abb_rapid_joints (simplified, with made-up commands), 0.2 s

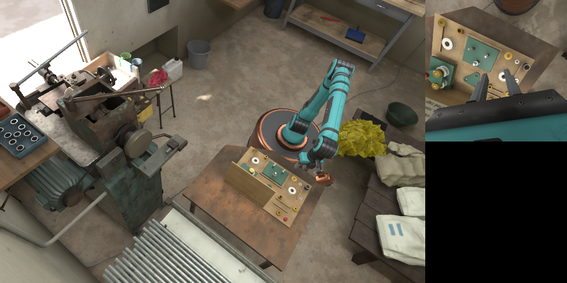R joints 7 5 93 -6 86 -22, 683 -106 980, -8 -10 -99, -27 96 -8, 35. Base. Camera 1450 -522 2077, -57 -4 -82, -26 96 13
MoveAbsJ [7.4,4.5,92.7,-6.4,86.4,-22.0], v10, fine, tool0;
g_MoveTo 34.7;
Set_base [0.0,0.0,0.0];

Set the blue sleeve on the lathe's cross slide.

MoveAbsJ [3.5,6.6,93.2,-9.3,88.8,-26.5], v200, fine, tool0;
